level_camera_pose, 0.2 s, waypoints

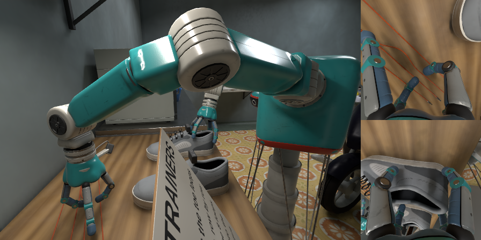R 81 293 680, -27 92 -30, 77 2 -64, 111, tips 0 -64 125, 61 0 125, 0 61 125, -61 0 125. L -224 317 343, 0 100 -1, 89 1 46, 16, tips 0 15 111, 96 0 108, 0 -15 111, -96 0 108. Base. Camera 364, -1 30 95, 100 3 0
R520573420473592470577502436111t500500500i500500500m500500500r500500500 L444579336500600499589501546016t500500500i500500500m500500500r500500500 B500500500

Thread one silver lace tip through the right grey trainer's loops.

R519577418473592470577502436120t500497498i506500498m500506498r494500498 L444579336500600499589500546016i499500500r501500500 B500500499
